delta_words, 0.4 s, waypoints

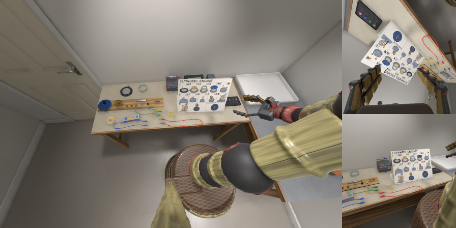R 430 600 369, -42 66 62, -63 28 -72, 97. Base. Camera 926, 0 89 46, 100 0 0

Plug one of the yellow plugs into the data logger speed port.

R left 20 away 40 tipnear 18 ccw 1 tipright 26 close 40 B500500500
